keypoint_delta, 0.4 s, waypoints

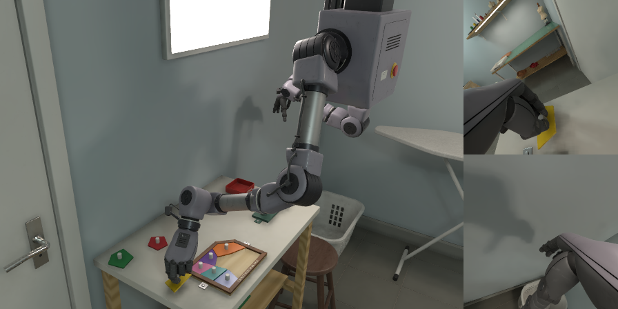R 247 592 1810, -5 100 3, -24 -4 97, 96, tips 15 -12 123, 26 105 124, 5 106 125, -16 106 122, -40 102 103. L -140 781 897, 0 100 0, 31 0 95, 5, tips 15 -36 124, 21 -55 126, 5 -56 125, -12 -41 59, -27 -38 54. Base. Camera 1671, 1 41 91, 100 -2 0

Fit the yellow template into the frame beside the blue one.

R500500500 L499481499499499496502499506t501490497i499508497m500504498r500499497l500499498 B500500500
